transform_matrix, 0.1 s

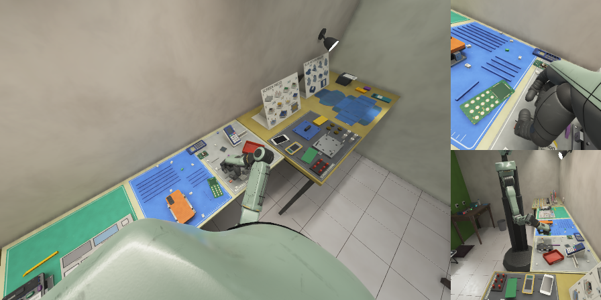R 412 303 58, -33 3 -94, 9 100 0, 8, tips 22 37 128, 24 76 130, 8 52 90, -13 49 80. Base. Head 40 52. Camera 86 49 806, 48 40 -78, 64 -76 0
matrix: -0.940 0.086 -0.331 0.412 0.082 0.996 0.026 0.303 0.332 -0.003 -0.943 0.058; gripper: 0.008; thumb: 0.022 0.037 0.128; index: 0.024 0.076 0.130; middle: 0.008 0.052 0.090; ring: -0.013 0.049 0.080
base: 0.000 0.000 0.000
head: 0.701 0.901

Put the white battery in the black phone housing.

matrix: -0.962 0.086 -0.261 0.427 0.083 0.996 0.020 0.293 0.262 -0.003 -0.965 0.053; gripper: 0.019; thumb: 0.022 0.028 0.130; index: 0.023 0.084 0.130; middle: 0.008 0.052 0.089
